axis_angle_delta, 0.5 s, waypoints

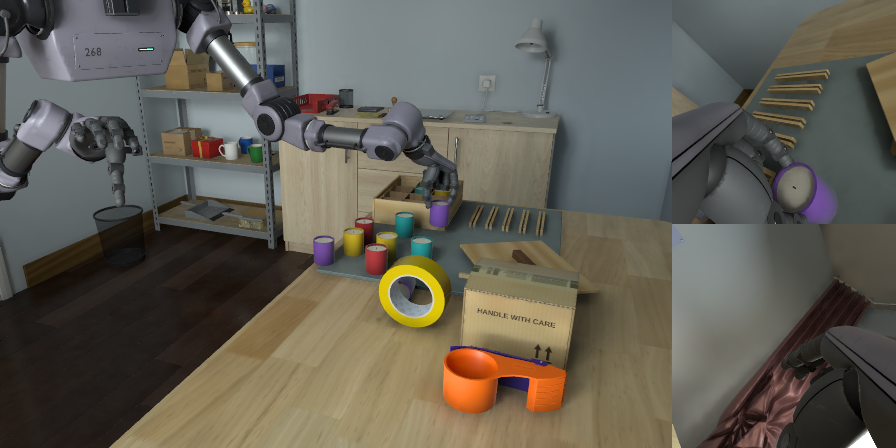R 475 -245 296, 80 -29 -53, 53 -7 84, 96, tips 15 -12 123, 26 105 124, 5 106 125, -16 106 122, -40 102 103. L 614 458 98, 0 0 -100, -33 -95 0, 24, tips 13 -19 124, 23 -73 126, 5 -44 68, -11 -40 61, -27 -38 55. Base. Camera 1226 -632 496, -61 71 -35, 76 65 -2

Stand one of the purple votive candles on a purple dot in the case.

right position: 0.0 0.0 0.0; rotation: 0.29 0.59 -0.75 0.7
left position: -5.2 7.0 4.8; rotation: 0.21 0.28 -0.94 0.4; gripper: 1.1; thumb: 0.3 -1.9 -0.4; index: -0.2 1.9 -0.5; middle: 0.0 0.0 -0.5; ring: 0.0 -0.1 -0.4; little: 0.0 -0.1 -0.3
base: 0.0 0.0 0.0
